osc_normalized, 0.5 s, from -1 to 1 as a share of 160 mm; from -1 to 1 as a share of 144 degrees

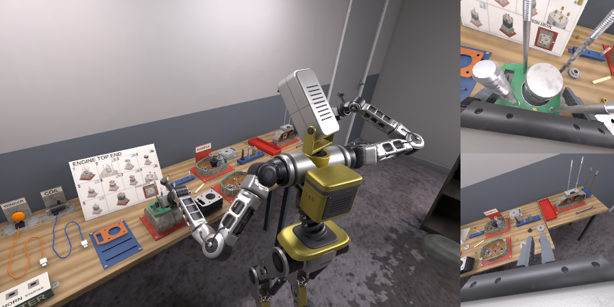R 406 -348 448, 80 17 -57, 20 -98 -1, 14. L 379 540 115, 70 22 -68, 30 -95 0, 110. Base. Camera -596 633 893, 81 -35 -47, -38 -93 4

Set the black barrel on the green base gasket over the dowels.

[0.000, 0.000, 0.000, 0.000, 0.000, 0.000, 0.75, -0.061, -0.029, 0.327, -0.003, 0.009, -0.057, -1.00, 0.000, 0.000, 0.000]
